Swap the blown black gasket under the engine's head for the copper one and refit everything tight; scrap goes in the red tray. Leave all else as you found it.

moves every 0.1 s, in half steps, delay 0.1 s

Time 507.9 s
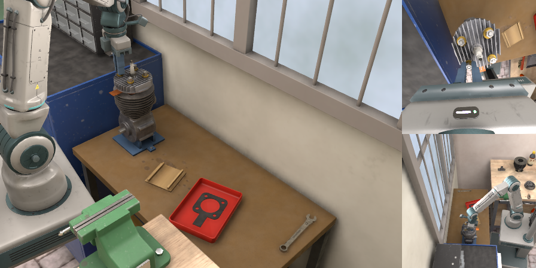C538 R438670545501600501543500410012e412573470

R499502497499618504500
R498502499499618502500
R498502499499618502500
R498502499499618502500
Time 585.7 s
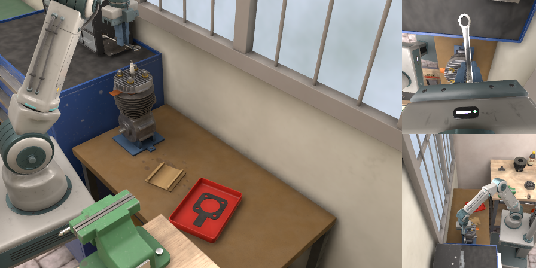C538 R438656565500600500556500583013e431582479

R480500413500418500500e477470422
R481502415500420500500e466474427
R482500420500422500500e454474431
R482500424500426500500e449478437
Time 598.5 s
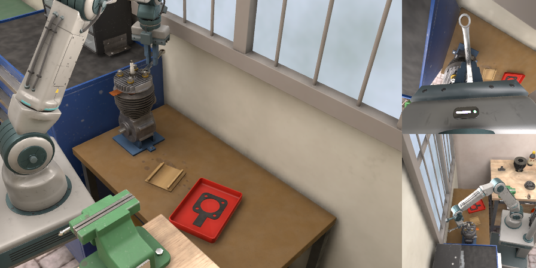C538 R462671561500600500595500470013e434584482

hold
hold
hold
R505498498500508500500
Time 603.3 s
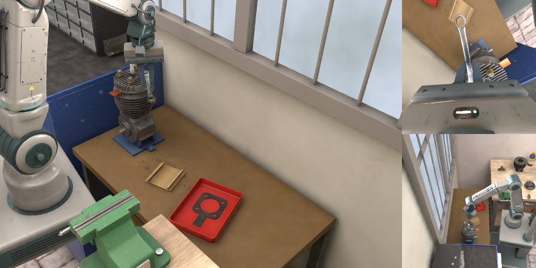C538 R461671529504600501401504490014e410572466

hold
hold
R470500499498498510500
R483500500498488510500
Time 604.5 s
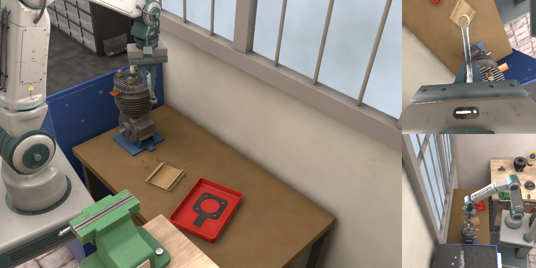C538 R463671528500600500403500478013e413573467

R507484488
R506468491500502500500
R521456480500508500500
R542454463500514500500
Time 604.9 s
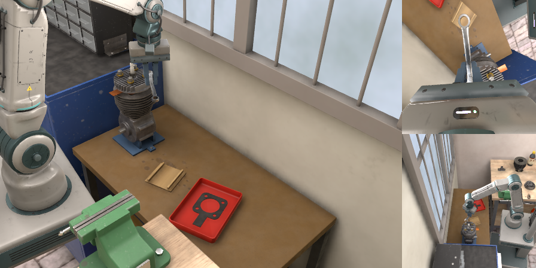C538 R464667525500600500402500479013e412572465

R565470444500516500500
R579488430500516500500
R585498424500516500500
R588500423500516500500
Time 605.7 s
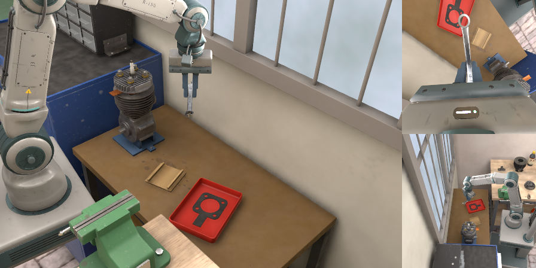C538 R496662497499600500400499502013e419573462

R585500424501516498500e551516490
R586500422500516500500
R588500423500516500500
R587500425500516500500
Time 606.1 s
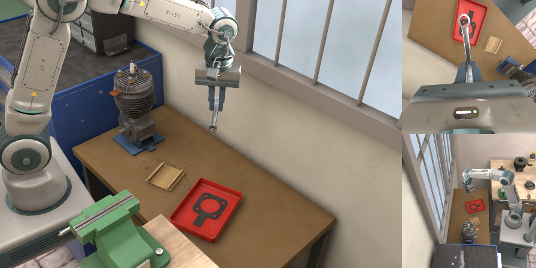C538 R513662481499600500401499513013e430577461

R585500424501518498500
R585500424501516498500
R586504424498516499500
R587510425498516499500
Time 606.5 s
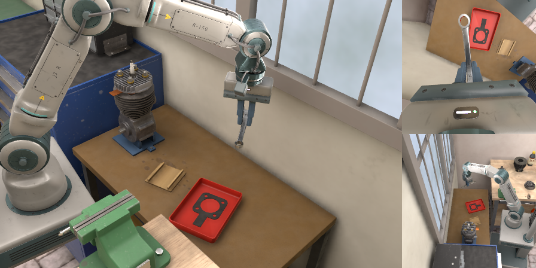C538 R531662466500600500403500525013e443583459

R587520426500518500500
R584530428501520498500
R580544432501522498500
R576556437500522500500
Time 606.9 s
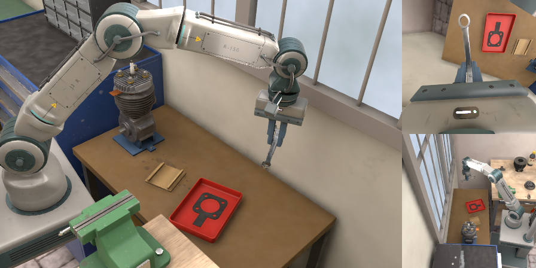C538 R548666451500600500407500538013e459594456

R568572447500522500500
R561586455498522499500
R548596469499522497500
R538604480501522498500
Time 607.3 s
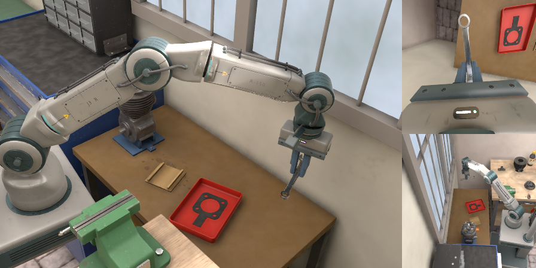C538 R561682440500600500414500552013e473610451

R525610490500522500500
R518612498500520500500
R514612508500516500500
R516610515500514500500
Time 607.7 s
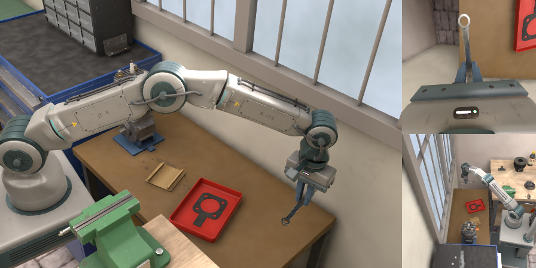C538 R566705439500600500423500564013e481624450

R524608522
R530602527
R525588523
R517572517
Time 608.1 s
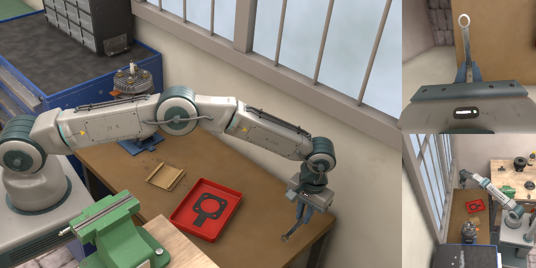C538 R571726443499600500426500567013e487640451

R509550510
R505536504
R502520501
R500510500
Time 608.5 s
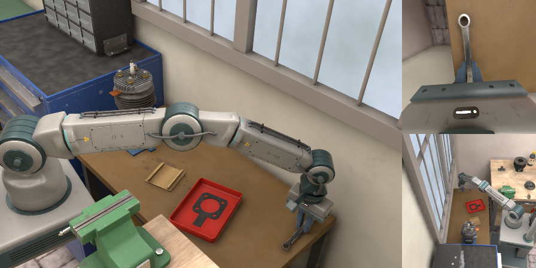C538 R573736445500600500426500567013e489652452

R500502500
hold
hold
R500502500501502498515
hold
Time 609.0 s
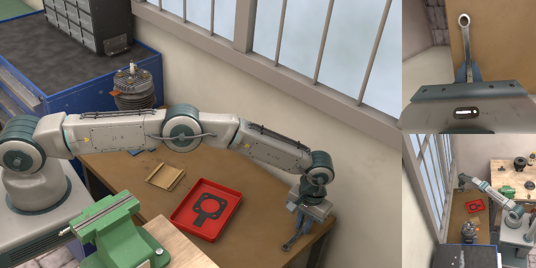C538 R573737445499600499426500567013e489653452

hold
hold
hold
hold
R500482500
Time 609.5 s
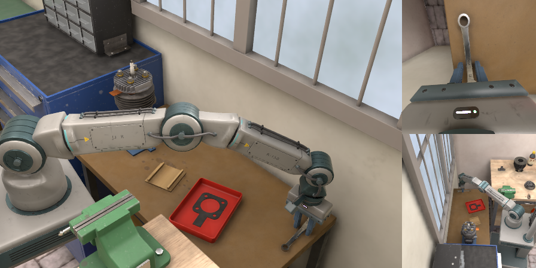C538 R573737445500600500426500568028e489652452

R498464499500498500517
R490440494
R478426485
R465410475e474396490
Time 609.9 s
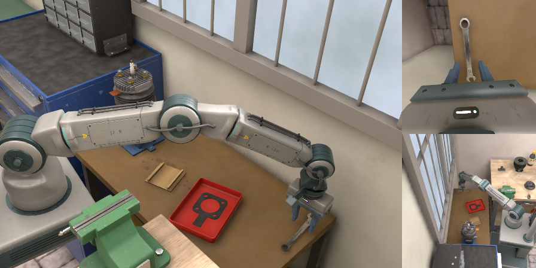C538 R572731444500600500426500567045e488646452

R454404469
R451404466
R452412468
R463432475
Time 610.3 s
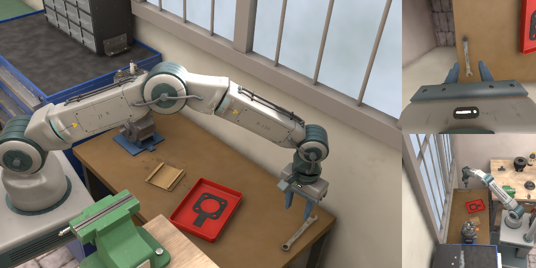C538 R563710438501600500426501567045e481624450

R477454482
R488480491
R496494499
hold
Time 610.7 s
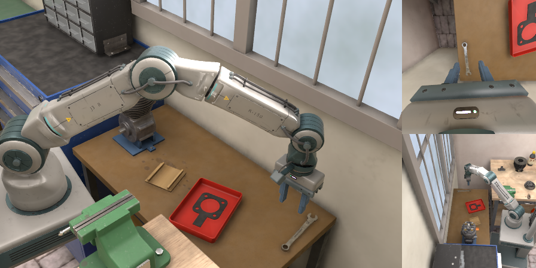C538 R559702435500600500426500567045e476615449

hold
hold
hold
hold
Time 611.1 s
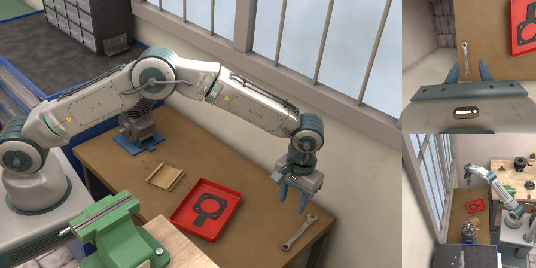C538 R559702435500600500426500567045e476615449

hold
hold
hold
hold
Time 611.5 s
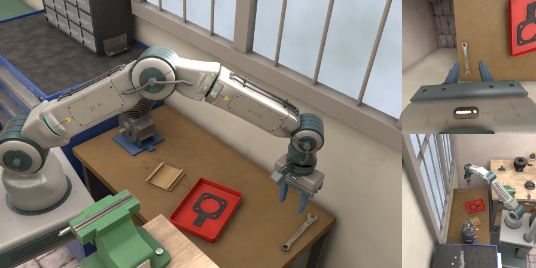C538 R559702435500600500426500567045e476615449

done
